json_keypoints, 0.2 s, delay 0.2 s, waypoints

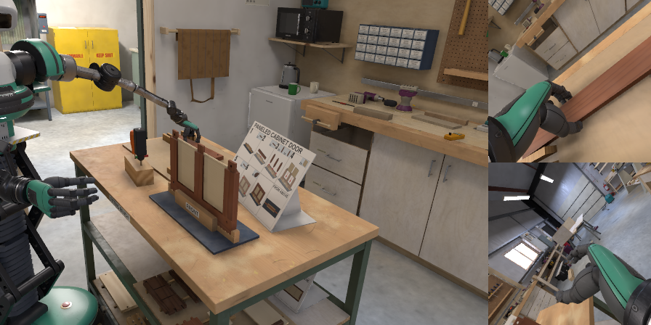R 675 -264 298, 71 71 0, 71 -71 5, 71, tips 15 4 125, 24 90 125, 6 89 125, -10 40 66, -21 39 60. L 335 806 30, 0 -1 -100, -51 -86 0, 44, tips 19 -17 126, 23 -77 127, 3 -75 125, -10 -41 66, -21 -40 59. Base. Camera 1290 -894 700, -34 87 -37, 92 38 6
{"right": {"points": [589.9, -348.6, 297.8, 642.7, -231.7, 296.0, 706.8, -295.8, 300.2], "thumb": [15.2, 3.8, 124.6], "index": [23.8, 89.7, 125.2], "middle": [6.4, 89.5, 125.4], "ring": [-10.0, 40.3, 66.3], "little": [-21.4, 39.0, 59.9]}, "left": {"points": [334.3, 806.3, 150.1, 318.0, 778.1, 30.2, 351.1, 833.4, 30.0], "thumb": [19.1, -16.5, 125.5], "index": [23.3, -77.3, 127.2], "middle": [3.3, -74.6, 124.8], "ring": [-10.3, -40.7, 66.2], "little": [-21.3, -39.5, 59.3]}, "base": [0.0, 0.0, 0.000]}

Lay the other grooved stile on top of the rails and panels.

{"right": {"points": [589.6, -348.6, 298.6, 642.5, -231.8, 296.4, 706.5, -295.8, 299.9], "thumb": [15.2, 3.9, 124.6], "index": [24.2, 89.0, 125.3], "middle": [6.1, 89.0, 125.4], "ring": [-10.0, 40.4, 65.9], "little": [-21.2, 39.0, 60.2]}, "left": {"points": [336.5, 807.5, 149.7, 322.8, 786.8, 29.8, 348.0, 828.9, 29.7], "thumb": [16.6, -29.0, 123.6], "index": [23.3, -72.7, 126.9], "middle": [3.9, -64.1, 121.1], "little": [-21.0, -39.5, 59.4]}, "base": [0.4, -0.2, 0.000]}
